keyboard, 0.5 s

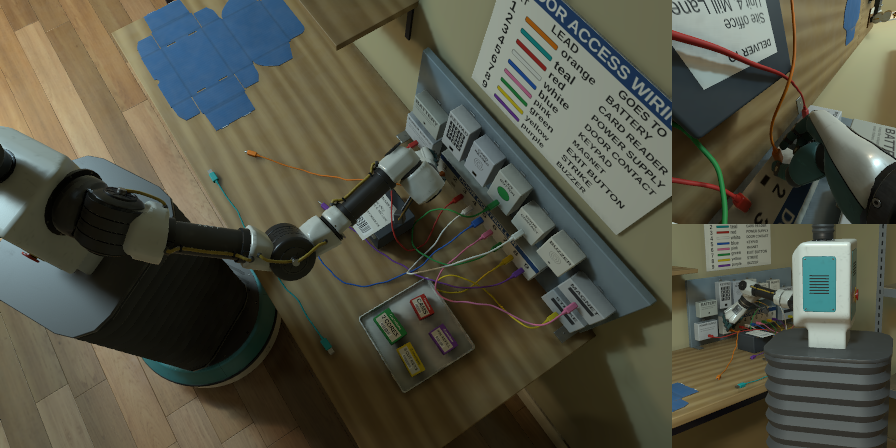R 199 1146 567, 65 73 19, -56 30 77, 9, tips 15 29 124, 15 64 125, 7 43 71, -10 40 63, -22 39 58. Base. Camera 1216, -4 93 36, 100 5 0

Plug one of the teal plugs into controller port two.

> a35 r43 s9 i7 e12 j1 z4 thumb 0 -3 0 index 0 3 0 middle 0 0 1 ring 0 0 2 little 1 0 1
